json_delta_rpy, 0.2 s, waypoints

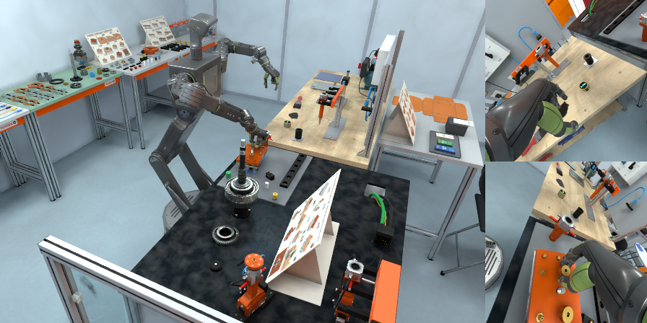R 429 -142 950, -1 -1 -100, 37 93 -1, 18, tips 14 29 125, 23 61 126, 7 63 125, -10 43 56, -22 41 51. L 316 399 1066, 0 0 -100, -99 17 0, 34, tips 15 -13 124, 15 -80 125, 6 -43 74, -10 -40 66, -21 -39 60. Base. Camera 940 -1588 1834, -31 78 -54, 92 39 3

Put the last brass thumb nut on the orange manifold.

{"right": {"position": {"x": 0.1, "y": -2.1, "z": 7.0}, "rotation": {"roll": 0.0, "pitch": 0.1, "yaw": 0.5}, "grip": 0.26, "thumb": {"thumb_x": 0.0, "thumb_y": -4.0, "thumb_z": 0.0}, "index": {"index_x": 0.0, "index_y": 5.0, "index_z": 0.0}, "middle": {"middle_x": 0.0, "middle_y": 5.0, "middle_z": 0.0}, "ring": {"ring_x": -0.1, "ring_y": 0.3, "ring_z": -0.2}, "little": {"little_x": 0.4, "little_y": 0.0, "little_z": 0.0}}, "left": {"position": {"x": 0.9, "y": -1.2, "z": 0.3}, "rotation": {"roll": 0.1, "pitch": 0.0, "yaw": 0.0}, "thumb": {"thumb_x": 0.4, "thumb_y": -0.2, "thumb_z": 0.0}, "index": {"index_x": 0.6, "index_y": 0.5, "index_z": -0.5}, "middle": {"middle_x": 0.0, "middle_y": -0.1, "middle_z": 0.4}, "ring": {"ring_x": 0.0, "ring_y": -0.1, "ring_z": 0.3}, "little": {"little_x": 0.3, "little_y": 0.0, "little_z": -0.2}}}
